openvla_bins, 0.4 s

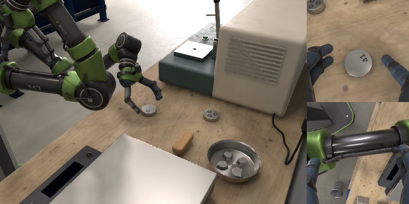R -368 -137 827, -1 81 58, 98 12 -15, 126, tips 0 -75 146, 12 74 147, -12 74 147. L -20 2 1031, 56 83 -3, -74 49 -45, 82, tips 0 50 146, 12 -49 147, -12 -49 147. Camera 1541, -2 -82 -58

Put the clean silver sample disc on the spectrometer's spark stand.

128 128 128 128 128 128 255 128 128 128 128 128 128 128 128 128 127 139 134 128 128 128 133 128 128 128 128 128 128 128 129 128
